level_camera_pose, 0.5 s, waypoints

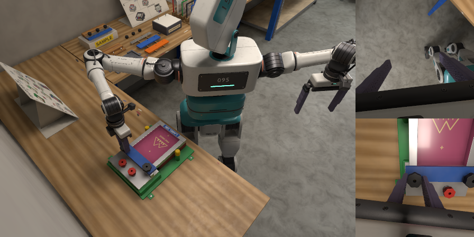R -259 919 646, 0 100 0, 63 0 -78, 37. L 529 738 689, 0 100 0, -100 0 -7, 128. Base. Camera 1026, -2 75 66, 100 2 0
R435730411500600500563500422037 L632684422500600500400500493128 B500500500

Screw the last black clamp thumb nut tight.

R435730411500600500458500409027
